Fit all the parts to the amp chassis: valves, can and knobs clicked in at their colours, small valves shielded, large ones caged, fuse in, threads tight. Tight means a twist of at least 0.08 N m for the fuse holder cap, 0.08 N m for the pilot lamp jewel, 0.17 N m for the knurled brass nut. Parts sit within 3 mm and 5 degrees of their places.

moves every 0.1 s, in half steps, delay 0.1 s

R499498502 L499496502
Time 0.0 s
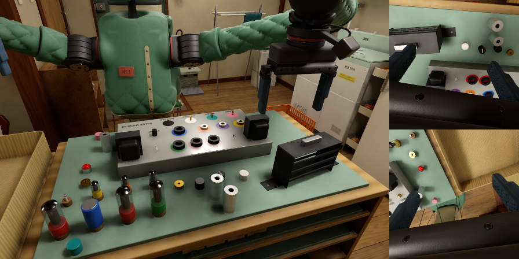C531 R388539369500600500401500488110e282505436 L550555362500600500401500488110e611520471

B496503502
B486510509
L501496507 B474519516
B464526522
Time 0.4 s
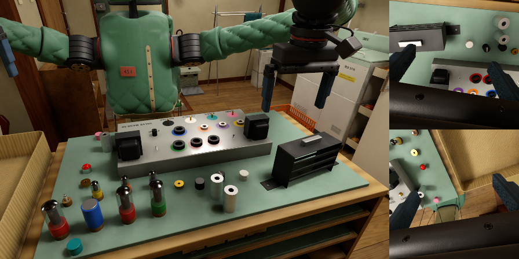C531 R392540371500600501401501486110e285505437 L554555367501600501401501486110e613520476

B458530526
B456531528
B460528525
B467524521
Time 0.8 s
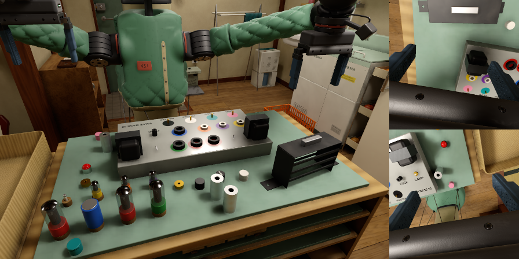C531 R417538391500600500402499478110e303505445 L579554399500600500402500478110e627520509

B478516514
hold
hold
R496504494
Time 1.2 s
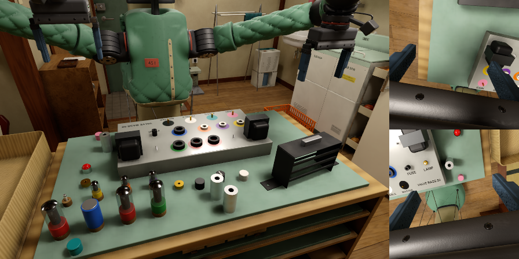C531 R426539398500600500403500475110e313505450 L588555411500600500403500475110e633520526

R506508490
R515514480497502501460
R518532455498506499460
R522550429500510500460e543512457
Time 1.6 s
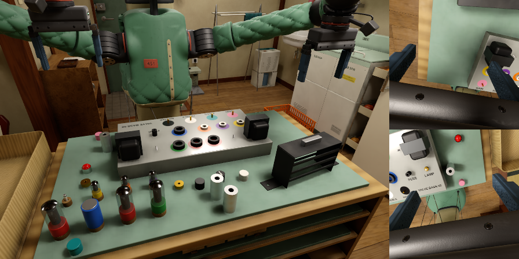C531 R428543393500600500403500476100e315506448 L588554411500600500403500475110e634520527

R525562417500514500460e554510453
R525564415500518500500e554514453
R524562419498522499500e554518453
R525560417498524499500e559520450
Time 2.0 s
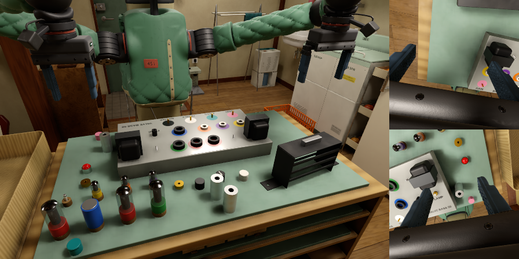C531 R433557374500600501401500488058e323508440 L587555410500600500403500475110e634520527

R526558420498524499500e561522451
R527562418498524499500e565526451
R524564419498522499500e565532451
R524566419498518499500e567534451
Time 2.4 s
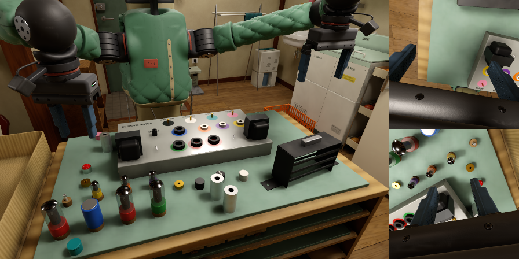C531 R439570356500600501400500506049e334512431 L588555410500600500403500475110e634520527

R523566421498514499500e569538452
R520566428498510499500e567540456
R515560448498506499500
R509548467
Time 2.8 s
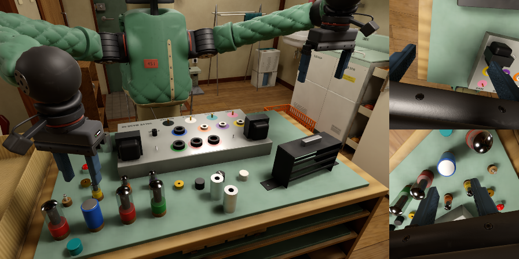C531 R444586339500600501401500516049e347518422 L588555410500600500403500475110e634520527

R505534483
R500524496
R497510501
R497504501
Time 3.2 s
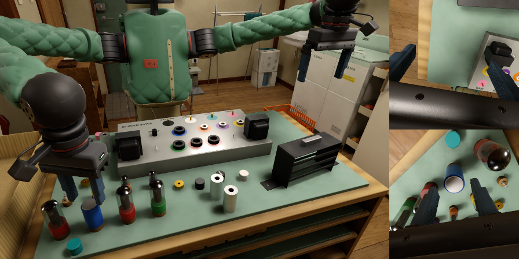C531 R446593336500600500401500516049e350523420 L588555410500600500403500475110e634520527

R497498501
hold
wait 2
R497496503
R494496504
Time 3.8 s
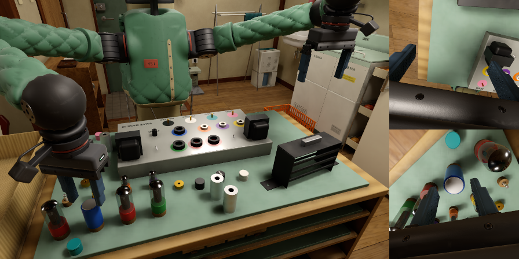C531 R446593336500600500401500516049e350523419 L588555410500600500403500475110e634520527

R494496504
hold
hold
R501516503
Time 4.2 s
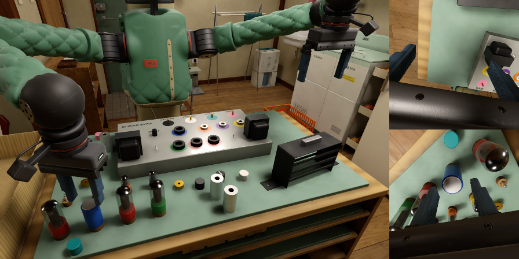C531 R445593336500600500401500516049e349523420 L588555410500600500403500475110e634520527

R505534504
R503542503e520520487
R499538502e518520488
R497520501
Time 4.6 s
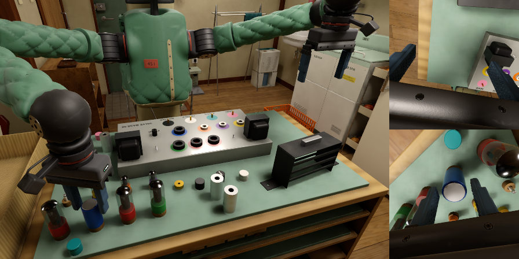C531 R446601336500600500401500516049e350525419 L588555410500600500403500475110e634520527

hold
hold
R497496503500502500471
hold
R497498501
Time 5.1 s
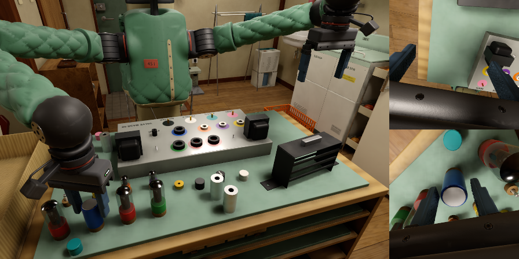C531 R446603336500600500401500517043e350526418 L588555411500600500403500475110e634520527

hold
hold
hold
R499490502 L482502491
R499478502 L463508479500500500460
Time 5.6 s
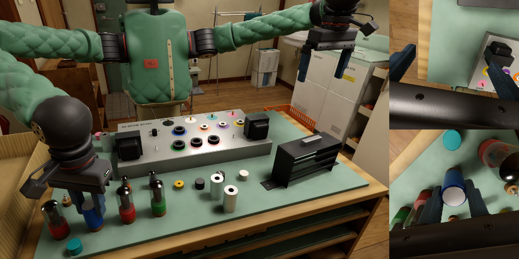C531 R446603336500600500401500517033e350526418 L587555410500600500403500475110e634520527

R497464501 L443514464500500500460
R499452504 L426520453500500500460e463490425
R503434514 L418522447500500500460e456488417
R510418528 L414522446498500499460e453494414
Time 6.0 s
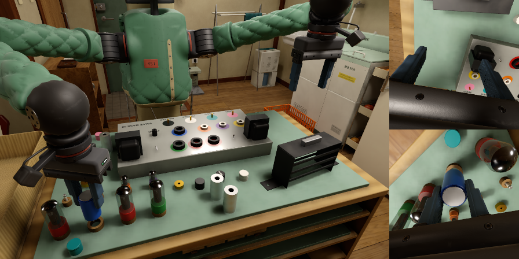C531 R446596336500600500401500517033e350524419 L576559403500600500403500475081e629518517

R521412545 L412524445e448500410
R530418559 L415524444e444502409
R536438572 L417524445500500500500e443506412
R542450584 L415526444e437508410
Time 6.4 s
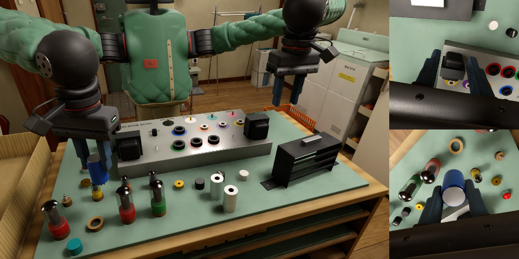C531 R452578347500600500401500517033e349515423 L556565389500600500403500475041e620516501

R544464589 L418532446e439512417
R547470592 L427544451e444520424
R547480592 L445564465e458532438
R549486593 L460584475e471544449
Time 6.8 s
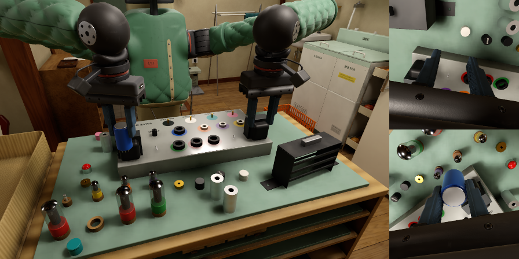C531 R461570366500600500401500517033e349508426 L539574377500600501403500475041e608517486

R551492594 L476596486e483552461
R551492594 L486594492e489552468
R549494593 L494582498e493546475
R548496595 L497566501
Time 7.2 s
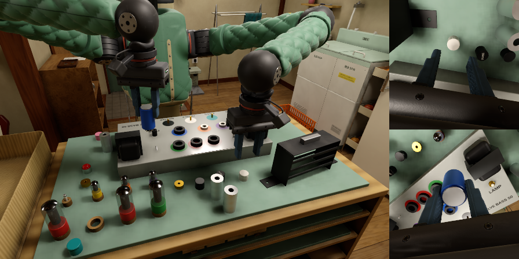C531 R472569386500600500401500517033e352503427 L534595373500600501403500475041e605525479

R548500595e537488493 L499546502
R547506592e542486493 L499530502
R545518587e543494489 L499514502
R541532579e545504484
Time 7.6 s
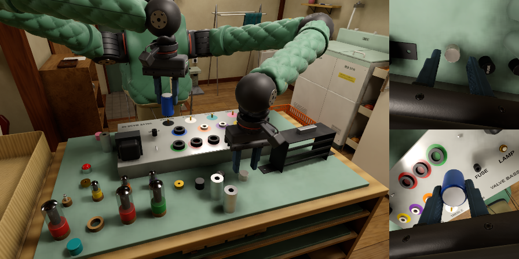C531 R483571406500600500401500517033e358498427 L534605373500600500403500475041e605531477

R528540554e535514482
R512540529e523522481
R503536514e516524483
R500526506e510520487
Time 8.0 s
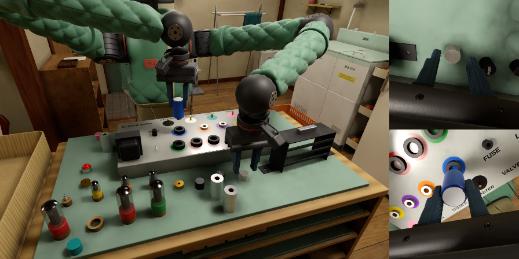C531 R488580417500600500401500517033e364498425 L534605373500600500403500475041e605531477

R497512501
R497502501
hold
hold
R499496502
